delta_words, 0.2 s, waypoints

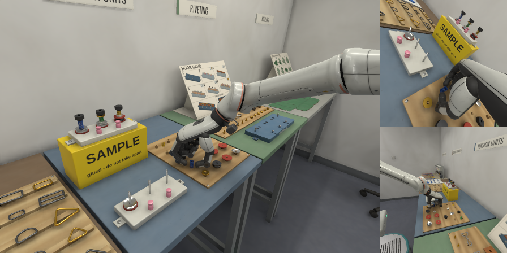R 24 438 610, 0 100 0, -98 0 21, 11, tips 25 43 154, 25 90 157, 9 62 106, -14 57 93, -30 55 84. Camera 441, 2 42 91, 100 -5 0

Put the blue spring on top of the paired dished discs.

R right 0 tipaway 0 close 1t500500500i500498500m500500499l500500499
